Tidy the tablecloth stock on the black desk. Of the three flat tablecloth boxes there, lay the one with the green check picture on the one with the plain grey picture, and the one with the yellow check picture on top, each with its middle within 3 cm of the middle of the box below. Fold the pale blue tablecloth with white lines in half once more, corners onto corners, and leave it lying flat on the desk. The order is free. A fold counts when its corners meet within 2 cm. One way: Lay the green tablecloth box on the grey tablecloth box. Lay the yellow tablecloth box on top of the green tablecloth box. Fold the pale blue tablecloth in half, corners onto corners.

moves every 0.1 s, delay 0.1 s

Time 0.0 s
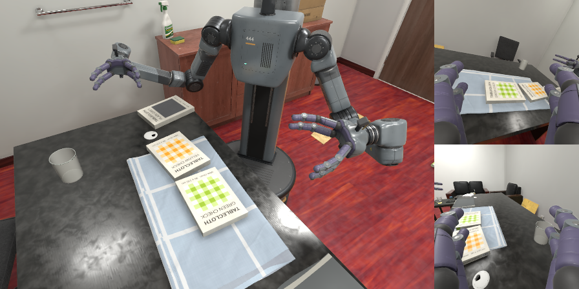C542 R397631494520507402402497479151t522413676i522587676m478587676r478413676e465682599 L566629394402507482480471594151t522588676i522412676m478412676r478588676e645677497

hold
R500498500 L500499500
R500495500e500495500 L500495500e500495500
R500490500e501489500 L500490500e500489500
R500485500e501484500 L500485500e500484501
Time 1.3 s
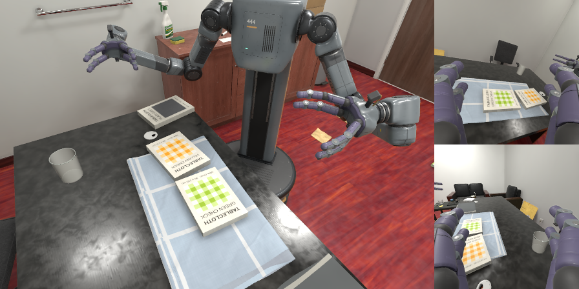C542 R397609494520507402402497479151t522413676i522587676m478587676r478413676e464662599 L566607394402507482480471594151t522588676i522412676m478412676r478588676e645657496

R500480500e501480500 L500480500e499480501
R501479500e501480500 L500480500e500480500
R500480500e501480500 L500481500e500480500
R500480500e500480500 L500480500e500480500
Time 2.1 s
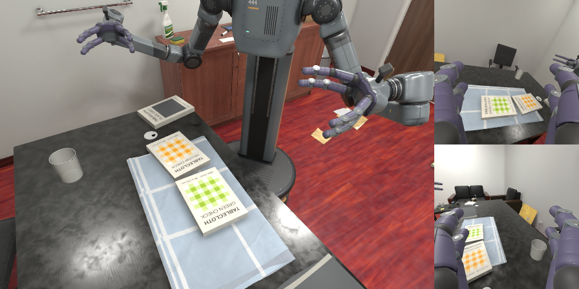C542 R397591494520507402402497480151t522413676i522587676m478587676r478413676e464644599 L566589394402507482480471594151t522588676i522412676m478412676r478588676e645639496

R500479500e500479500 L500479500e500480500
R500479501e500479500 L500479501e500479500
R500480501e501480500 L501479501e500480501
R500480500e501480500 L501480500e500480500
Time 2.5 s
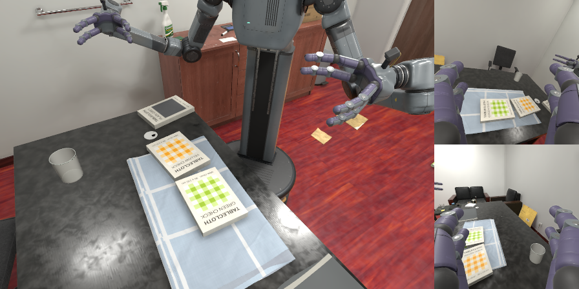C542 R397582495520507402402497480151t522413676i522587676m478587676r478413676e464635599 L566580394402507482480471594151t522588676i522412676m478412676r478588676e645630496

R500480500e500480500 L500480500e500480500
R500482500e501480500 L500482500e500480501
R500486500e504481500 L500486500e499481503
R501491500e503487500 L500491500e499487502
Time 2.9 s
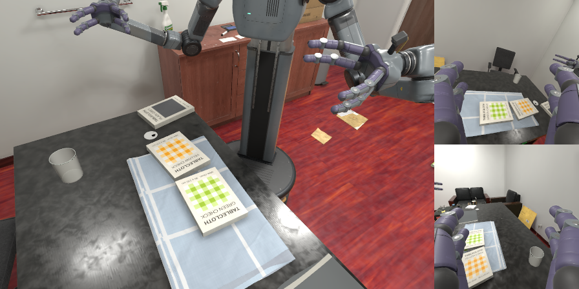C542 R397574494520507402402497479151t522413676i522587676m478587676r478413676e464626599 L566573394402507482480471594151t522588676i522412676m478412676r478588676e645621497

R501495500e501495500 L500496500e499495501
R500498500
hold
hold
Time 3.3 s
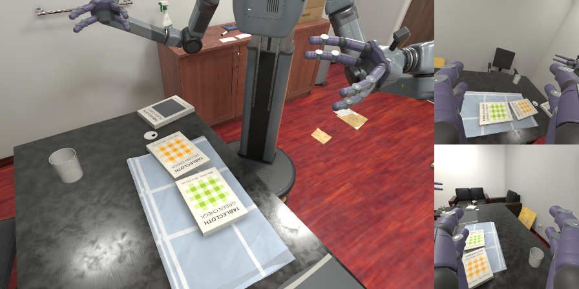C542 R397573494520507402402497480151t522413676i522587676m478587676r478413676e465625599 L566572394402507482480471594151t522588676i522412676m478412676r478588676e645620497

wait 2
Rt500497498i500504498m500504498r500496498
Rt500488493i500512494m500512494r500488494
Rt500479486i500522488m500522488r500478488
Rt500477483i500524485m500524485r500476485
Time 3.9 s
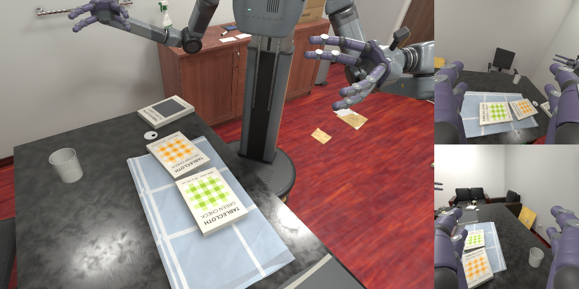C542 R397573494520507402402497479151t522405672i522594673m478594673r478406673e465625599 L566572394402507482480471594151t522588676i522412676m478412676r478588676e645620497

Rt500483487i500518488m500518488r500482488
hold
Rt500499498
hold
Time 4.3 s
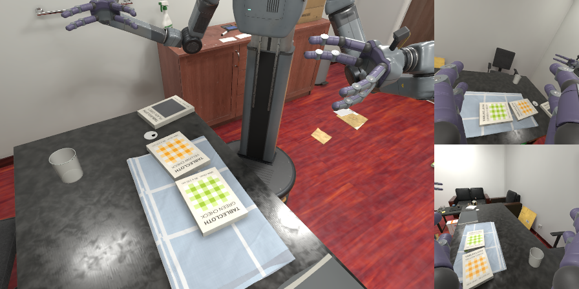C542 R397573495520507402402497479151t522384656i522616659m478616659r478384659e465625599 L566572394402507482480471594151t522588676i522412676m478412676r478588676e645620497

R500500499
R503503497
R507507493501499500500
R513513486503499501500
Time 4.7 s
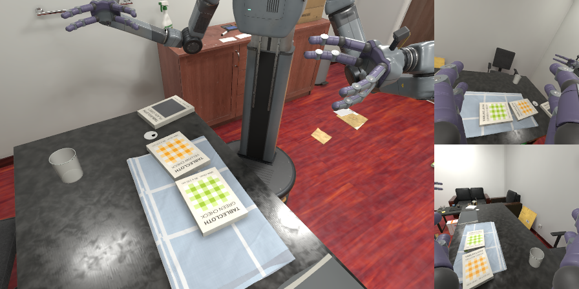C542 R399575493521508402402497479151t522386656i522616659m478616659r478384659e465625599 L566572394402507482480471594151t522588676i522412676m478412676r478588676e645620497

R519519479504499501500
R526526473505498501500
R531531468506497502500
R533534465506497502500
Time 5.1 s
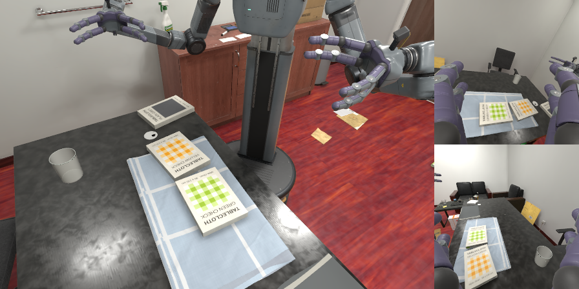C542 R410586482523515404403496476151t522386656i522616659m478616659r478384659e470627600 L566572394402507482480471594151t522588676i522412676m478412676r478588676e645620497

R534535464506497502500
R534535464507497502500
R534535464507497502500e505503495
R534535464507497502500
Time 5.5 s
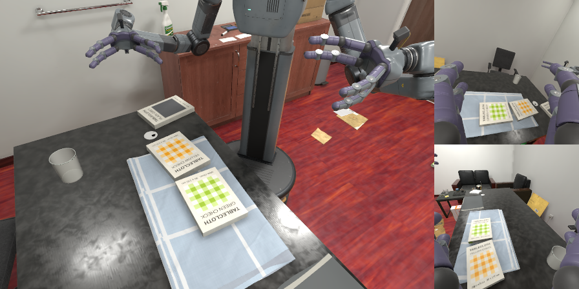C542 R425602466527525407404496471151t522386656i522616659m478616659r478384659e473628599 L566572394402507482480471594151t522588676i522412676m478412676r478588676e645620497

R534535464507497502500
R534535464507497502500
R534535463506497502500e500504486
R534535463506497502500e500505482
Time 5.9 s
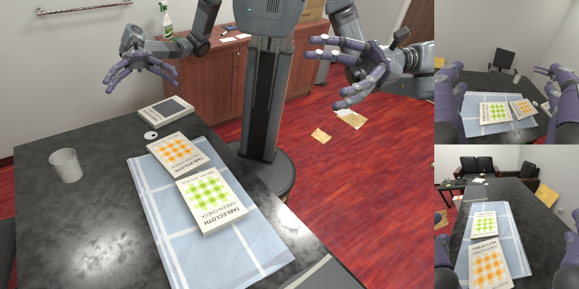C542 R441618450530535411406496466151t522386656i522616659m478616659r478384659e473629594 L566572394402507481480471594151t522588676i522412676m478412676r478588676e645620497

R534535463507497502500e498504481
R534535464507497502500e497504479
R534535464507498502500e498504477
R534536463507498502500e499504474
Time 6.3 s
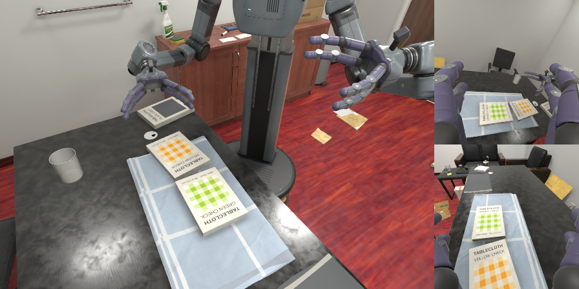C542 R456634435533544416408496462151t522386656i522616659m478616659r478384659e473631585 L566572394402507481480471594151t522588676i522412676m478412676r478588676e645620497

R534535463507497502500e500504470
R534535463507497502500e502503468
R534535463507497502500e504502466
R534535463507497502500e505501464
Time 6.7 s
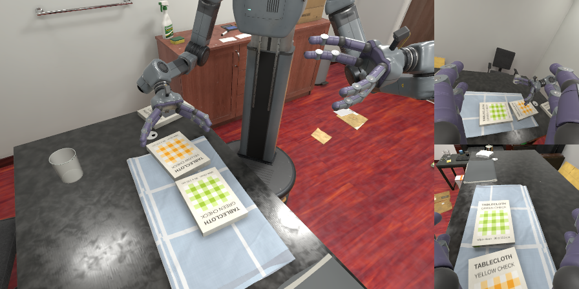C542 R472649419535553423410497457151t522386656i522616659m478616659r478384659e474633571 L566572394402507481480471594151t522588676i522412676m478412676r478588676e645620497

R534536463507498502500e506500463
R533535464507498502500e507498462
R532534464506498502500e509496461
R529530468505498502500e509495464
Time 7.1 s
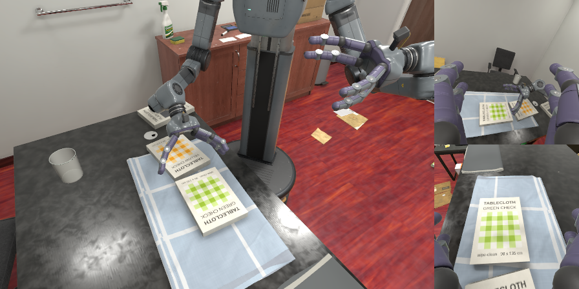C542 R487665403536561430411499454151t522386656i522616659m478616659r478384659e478632555 L566572394402507481480471594151t522588676i522412676m478412676r478588676e645620497

R524525474505498501500e508494469
R517518481504499501500
R511512488503500501500
R506506494
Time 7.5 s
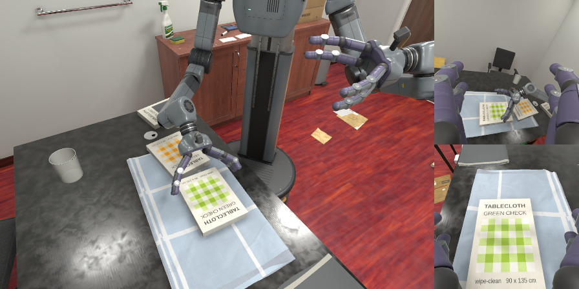C542 R496674395536566434412500452151t522386656i522616659m478616659r478384659e481630544 L566572394402507481480471594151t522588676i522412676m478412676r478588676e645620497

R501501498500500500500
hold
hold
hold
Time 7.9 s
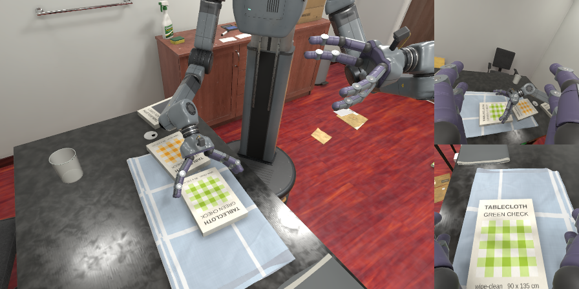C542 R496674394536566434412500452151t522386656i522616659m478616659r478384659e481629544 L566572394402507482480471594151t522588676i522412676m478412676r478588676e645620497

R500506500t500504504i500497501m500497501r500503501
R501512498t500506506i500494503m500494503r500506503
R502518497t500506505
R502521496t500504504i500494503m500494503r500506503e506499494
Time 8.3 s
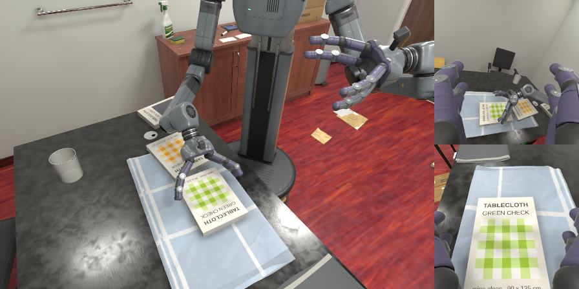C542 R497679393536566434412500452151t522391661i522611661m478611661r478389661e481629543 L566572394402507482480471594151t522588676i522412676m478412676r478588676e645620497

R502523496t500503501i500495503m500495503r500505503e507499493
R502522496t500511505i500483509m500483509r500517509e505499493
R501519497t500503502i500497502m500497502r500503502e503499494
R501513498500500500500t500497499i500502498m500502498r500498498
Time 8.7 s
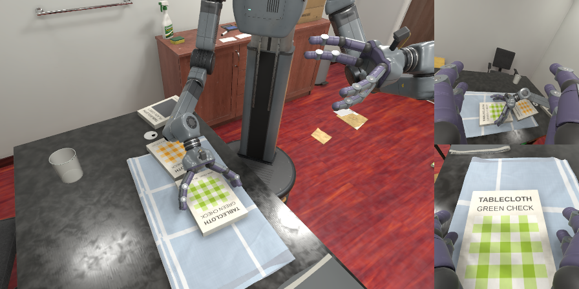C542 R497689392537566434413500451151t522399666i522600668m478600668r478400668e484629540 L566572394402507482480471594151t522588676i522412676m478412676r478588676e645620497

R501507499
Ri500504497m500504497r500496497
Ri500502499m500502499r500498499
hold
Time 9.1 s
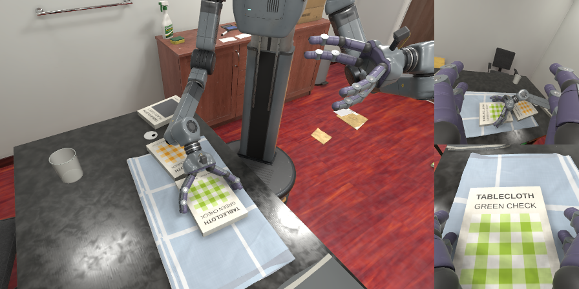C542 R498690391537566434413500451151t522393663i522607663m478607663r478393663e484628539 L566572394402507482480471594151t522588676i522412676m478412676r478588676e645620497

Rt500505504i500495504m500495504r500505504
Rt500513510i500488509m500488509r500512509
Ri500487509m500487509r500513509
Rt500511507i500487508m500487508r500513508
Rt500510505i500487506m500487506r500500499
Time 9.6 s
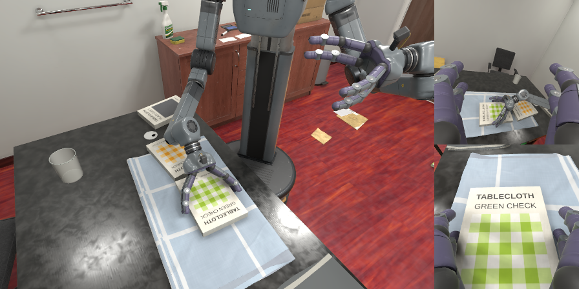C542 R498690391537566434413500451151t522405672i522596671m478597671r478402670e484628539 L566572394402507482480471594151t522588676i522412676m478412676r478588676e645620497

Rt500509503i500488503m500499500
Rt500507502i500489502
Rt500505500i500488500
Rt500503500i500494500r500499500
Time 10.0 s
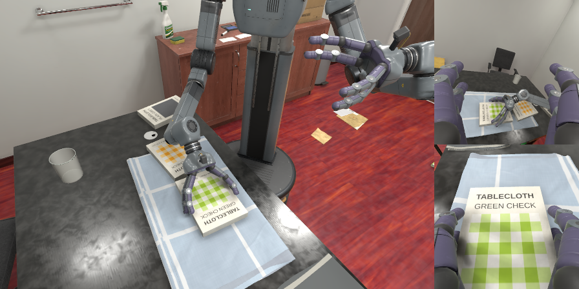C542 R498690391536566434413500452146t522416676i522581676m478595672r478401668e484628539 L566572394402507482480471594151t522588676i522412676m478412676r478588676e645620497

Rt500503500i500495500m500501500
Rt500503500i500497500
Rt500504500
Rt500507500
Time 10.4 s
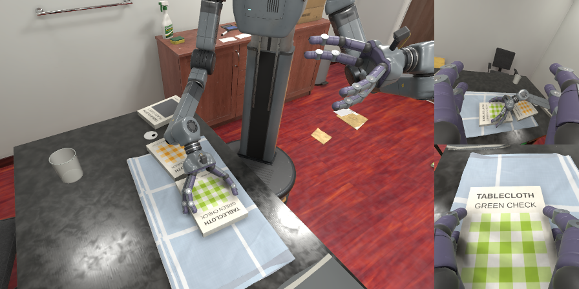C542 R498691391536566434413500451134t522420676i522574676m478596671r478399668e484628539 L566572394402507482480471594151t522588676i522412676m478412676r478588676e645620497

Rt500498501i500496501m500495502r500505503
Rt500500502i500489502m500488505r500512505
Rt500505503i500482502m500480507r500519508
Rt500511502i500480501m500477507r500523508
